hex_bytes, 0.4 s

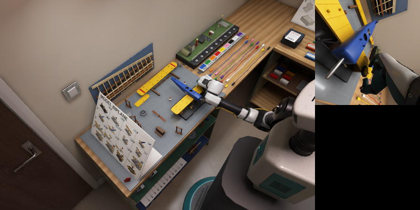R 264 1116 898, 38 84 40, -71 -1 70, 24, tips 16 20 106, 16 74 108, 6 43 73, -10 40 64, -22 40 57. Base. Camera 2071, -3 82 57, 100 4 0

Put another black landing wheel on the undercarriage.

74F8006DF800800800C078008008008008008008008008008008008007FE7F3808800800800
